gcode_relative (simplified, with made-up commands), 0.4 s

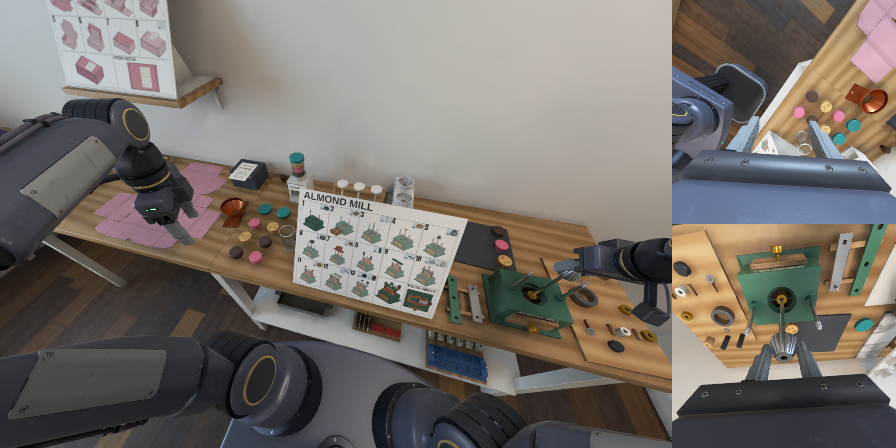R 419 -439 205, 42 -1 -91, 2 100 0, 36. L 272 408 281, 0 -1 -100, 87 50 -1, 70. Base. Camera 46 19 658, 63 16 -76, 24 -97 0

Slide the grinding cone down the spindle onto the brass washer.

T1 G91 G1 X-0.2 Y-0.5 Z-11.0 A0.0 B0.0 C0.0 S29.6
